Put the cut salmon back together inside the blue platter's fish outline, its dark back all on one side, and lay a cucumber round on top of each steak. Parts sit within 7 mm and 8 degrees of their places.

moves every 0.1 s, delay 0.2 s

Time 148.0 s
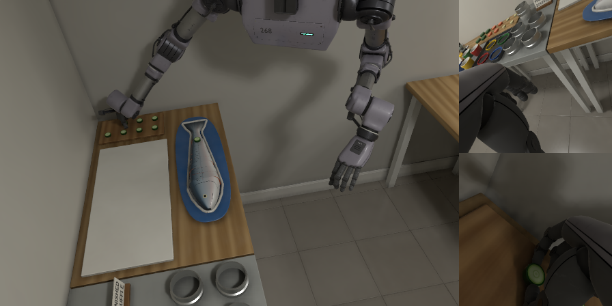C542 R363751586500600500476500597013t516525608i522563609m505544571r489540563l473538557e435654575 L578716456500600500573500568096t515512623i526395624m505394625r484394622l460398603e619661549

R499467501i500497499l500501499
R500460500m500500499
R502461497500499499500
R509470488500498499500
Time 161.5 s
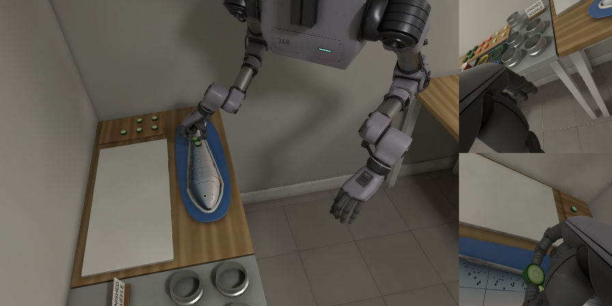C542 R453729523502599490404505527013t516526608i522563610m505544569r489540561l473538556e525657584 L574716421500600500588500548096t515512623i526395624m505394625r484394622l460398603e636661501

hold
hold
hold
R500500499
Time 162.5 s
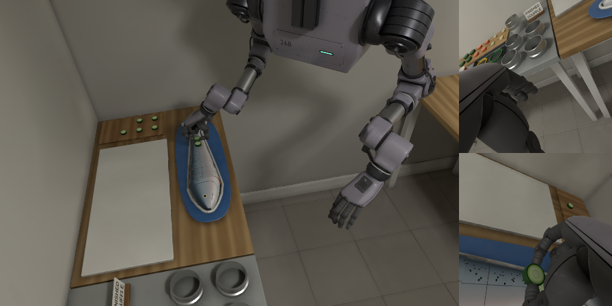C542 R453729524502600490404505528013t516526608i522563610m505544569r489540561l473538556e526657583 L573716421500600500588500547096t515512623i526395624m505394625r484394622l460398603e636661500

R499514502
R500522501
R500526500
R501522500
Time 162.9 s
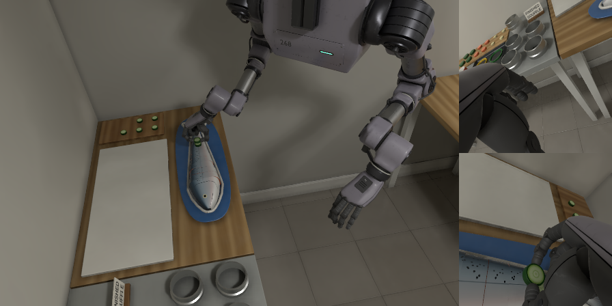C542 R452734525502600490404504528013t516526608i522563610m505544569r489540561l473538556e526658581 L573716421500600500588500547096t515512623i526395624m505394625r484394622l460398603e636661500

R500515500i500498499m500500499r500501500l500501499
R500508500t500501500i500499500r500501500l500500499
R500504500t500499500i500501500m500500501r500499500l500499500
Rm500500501r500499500l500499501
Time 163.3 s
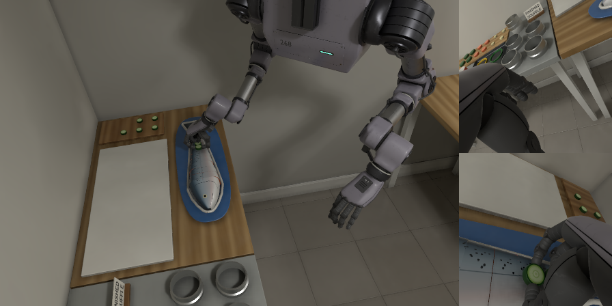C542 R452741525502600490404504528013t516526609i522563610m505544569r489541561l473538555e526660579 L573716421500600500588500547096t515512623i526395624m505394625r484394622l460398603e636661500

Rt500499500i500501500
Rt500498500i500501500
Rt500496500i500503500
Rt500493501i501508500m500500501r500500502l500500501
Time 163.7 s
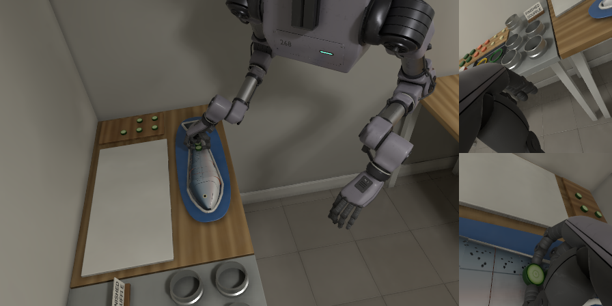C542 R453742525502600490404505528015t515524609i523565610m505544569r489540561l473537556e527660578 L573716421500600500588500547096t515512623i526395624m505394625r484394622l460398603e636661500

Rt500496500m500500503r500500503l500500502
Rt500499500m500500504r500500504l500500503
Rt500501499
hold
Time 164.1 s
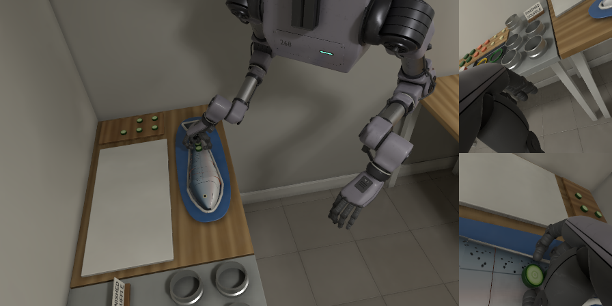C542 R453742525502600490404505528024t515519609i523573610m505543572r489540564l473537558e527660578 L573716421500600500588500547096t515512623i526395624m505394625r484394622l460398603e636661500

R500499500m500500501r500500501
R500496500
R500490500
R500480500
R499472501
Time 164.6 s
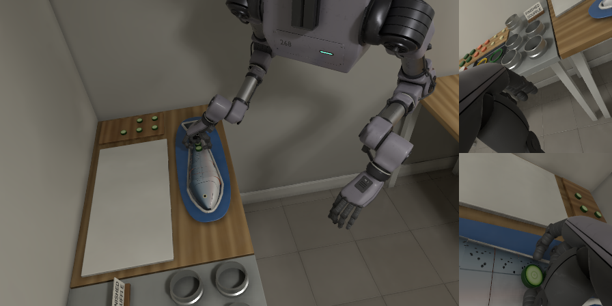C542 R453740525502599490404505528024t515519608i523573610m505543574r489540566l473537559e527660579 L573716421500600500588500547096t515512623i526395624m505394625r484394622l460398603e636661500

R494473505500501500500
R488481510500504500500
R478490520501507500500
R468497528502510500500
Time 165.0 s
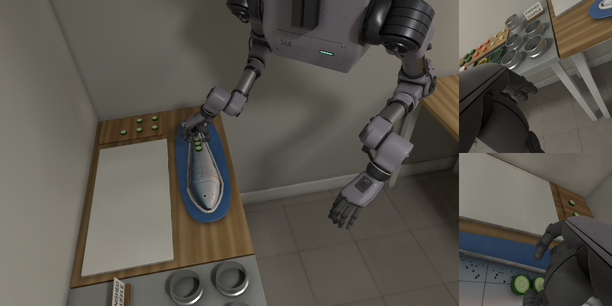C542 R451730526502599490405505529024t515519608i523573610m505543574r489540566l473537559e522655586 L573716421500600500588500547096t515512623i526395624m505394625r484394622l460398603e636661499

R461500535502512500500
R458500538502513500500
R456500539502513500500
R456500538502514500500
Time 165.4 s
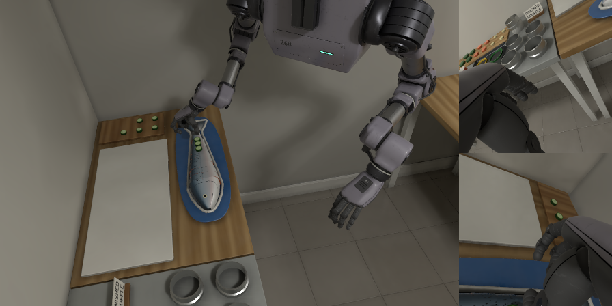C542 R435729541500600492411504546024t515519608i523573610m505543574r489540566l473537559e496643596 L573716421500600500588500547096t515512623i526395624m505394625r484394622l460398603e636661499

R457500538502514500500
R458500538502513500500
R456500539502513500500
R457499538502513499500
